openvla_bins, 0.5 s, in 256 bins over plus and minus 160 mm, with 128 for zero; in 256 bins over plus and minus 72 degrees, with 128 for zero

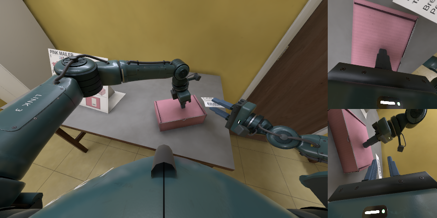R 205 -18 443, -61 -47 64, -4 -78 -62, 30. L 98 -17 561, 21 62 76, 23 72 -65, 0. Base. Head 0 48. Camera 1341, 0 -67 -74

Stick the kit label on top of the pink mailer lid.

128 128 128 128 128 128 68 134 150 117 128 128 128 0 128 128 128 128 128
